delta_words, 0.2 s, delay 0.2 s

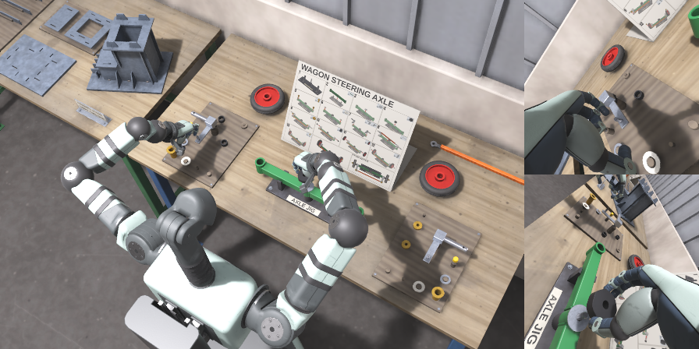R -50 1600 934, -1 100 0, -59 -1 81, 38, tips 12 13 104, 20 63 106, 5 64 105, -9 35 49. L -420 1620 1094, 0 100 -1, -55 -1 -84, 33, tips 13 -8 92, 13 -70 93, 5 -37 62, -8 -34 55. Base. Camera 1743, -10 86 51, 99 11 0

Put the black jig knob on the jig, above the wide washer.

R right 2 down 8 near 3 ccw 1 tipright 1 close 15t500506499i500497500m500497499r500500500 L right 0 open 1t500500500i500500500m500500500r500500500 B500500500
